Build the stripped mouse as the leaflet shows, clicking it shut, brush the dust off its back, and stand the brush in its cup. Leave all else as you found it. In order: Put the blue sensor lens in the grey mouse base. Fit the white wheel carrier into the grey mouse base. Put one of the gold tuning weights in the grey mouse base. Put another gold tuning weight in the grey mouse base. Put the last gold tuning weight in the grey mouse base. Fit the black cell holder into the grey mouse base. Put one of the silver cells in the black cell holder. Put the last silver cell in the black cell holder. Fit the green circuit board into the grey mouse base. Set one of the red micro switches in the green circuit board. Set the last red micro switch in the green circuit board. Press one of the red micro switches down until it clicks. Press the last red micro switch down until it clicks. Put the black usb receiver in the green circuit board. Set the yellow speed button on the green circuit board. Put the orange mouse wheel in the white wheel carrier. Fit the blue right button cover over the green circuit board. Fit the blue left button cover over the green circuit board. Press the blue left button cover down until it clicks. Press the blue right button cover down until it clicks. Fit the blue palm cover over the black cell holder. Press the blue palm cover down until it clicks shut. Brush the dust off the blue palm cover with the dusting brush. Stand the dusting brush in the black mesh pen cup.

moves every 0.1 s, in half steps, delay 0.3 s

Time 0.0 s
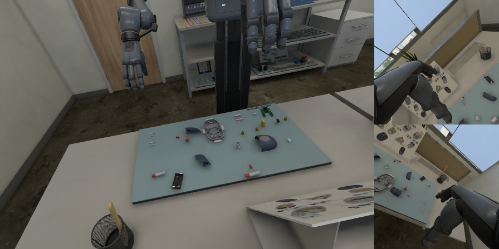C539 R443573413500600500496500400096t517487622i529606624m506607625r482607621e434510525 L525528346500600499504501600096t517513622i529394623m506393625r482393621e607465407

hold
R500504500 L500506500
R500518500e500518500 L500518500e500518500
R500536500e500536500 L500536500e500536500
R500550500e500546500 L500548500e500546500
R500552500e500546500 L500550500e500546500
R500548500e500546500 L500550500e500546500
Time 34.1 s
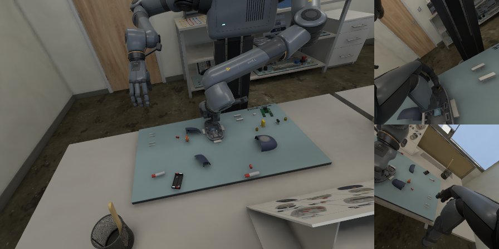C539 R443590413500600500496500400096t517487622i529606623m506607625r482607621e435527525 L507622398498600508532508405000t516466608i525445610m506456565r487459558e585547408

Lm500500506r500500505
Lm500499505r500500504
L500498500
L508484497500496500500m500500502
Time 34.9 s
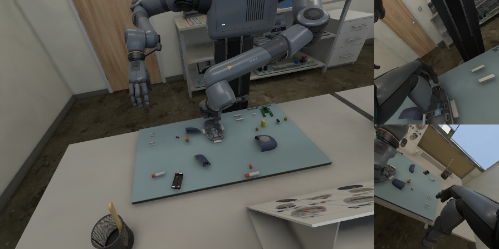C539 R442590413500600500496500400096t517487622i529606623m506607625r482607621e435527525 L508620398498600508533508406007t517470607i525437609m506456575r487460566e586546408

L583496461500468500500e598492498
L583500461499468499500e592492504
L585504460499468499500e586492509
L580510461499470499500e576494514
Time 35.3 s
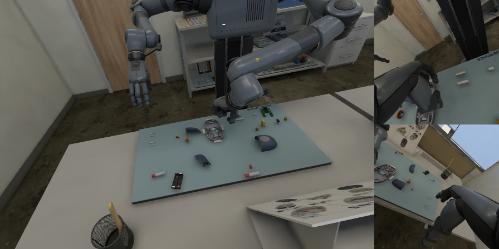C539 R443590412500600500496500400096t517487622i529606623m506607625r482607621e435527525 L522616391496600506550507414007t517470607i525437609m506456575r487460566e604543404

L573514466499472499500e565496517
L555518473501480499500
L535520481500486500500
L516518493
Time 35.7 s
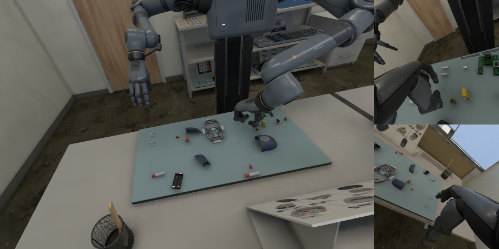C539 R443590413500600500496500400096t517487622i529606623m506607625r482607621e434527525 L540617383496600503569505428007t517470607i525437609m506456575r487460566e623541406

L504512499
hold
L500502500
hold
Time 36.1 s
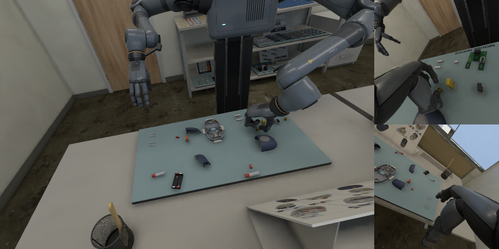C539 R443590413500600500496500400096t517487622i529606623m506607625r482607621e434527525 L547621379496600503575505434007t517470607i525437609m506456575r487460566e630542409

hold
L500506500501500499500
L497510500
L497508500
L500504500
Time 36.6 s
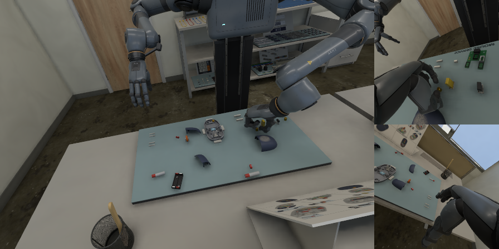C539 R443590413500600500496500400096t517487622i529606623m506607625r482607621e435527525 L547622379496600503575505434007t517470607i525437609m506456575r487460566e629542409

hold
hold
hold
Lt500498500i500503500
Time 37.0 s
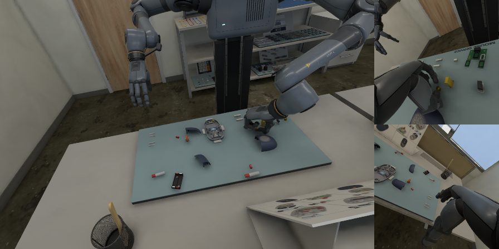C539 R443590413500600500496500400096t517487622i529606624m506607625r482607621e435527525 L546623379496600504575505434007t517470607i525437609m506456575r487460566e628543409

Lt500496500i499505500
hold
Lt500497500i499505500
Li499505500
Lt500498500i499505500
Lt500497500i499505500
